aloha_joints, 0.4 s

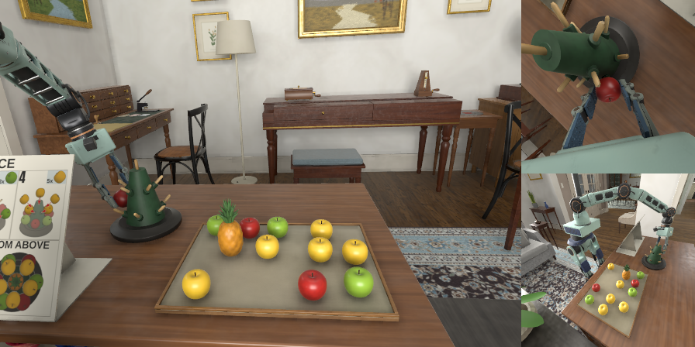R joints -24 74 -9 45 -11 62 -28, 695 154 83, 11 -31 -95, -81 53 -26, 50. Torso joints 423. Base. Camera -77 -361 417, 93 14 -33, 14 -99 -5
[-0.425, 1.289, -0.163, 0.787, -0.199, 1.091, -0.492, 0.36, 0.423, 0.000, 0.000, 0.000]

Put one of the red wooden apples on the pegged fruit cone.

[-0.420, 1.287, -0.163, 0.807, -0.200, 1.073, -0.493, 0.31, 0.422, 0.000, 0.000, 0.000]
